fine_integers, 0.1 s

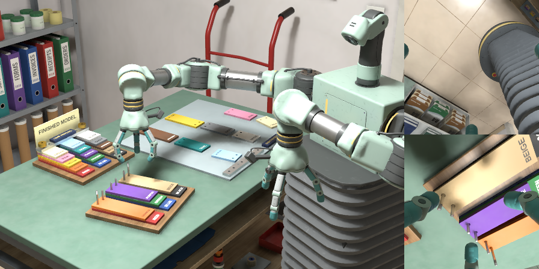R 551 -414 961, 5 9 -100, 48 87 10, 81, tips 0 -48 147, 42 24 147, -42 24 147. L 427 149 1050, 0 0 -100, 0 -100 0, 142, tips 0 82 147, 71 -41 147, -71 -41 147. Base. Camera 1285 1147 1840, -48 -77 -43, -85 53 -1
55125,-41387,96108,7770,30153,1502,8099,0,-4836,14662,4195,2412,14667,-4230,2420,14673,42673,14935,105034,-31408,-10,29,14210,0,8201,14656,7110,-4105,14652,-7109,-4104,14653,0,0,0

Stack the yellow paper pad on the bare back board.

49743,-47324,96126,1214,31415,1436,8239,0,-4936,14662,4295,2512,14667,-4273,2432,14675,42670,14885,105043,-31412,-11,14,14210,0,8202,14656,7110,-4105,14652,-7109,-4104,14653,2,-1,5
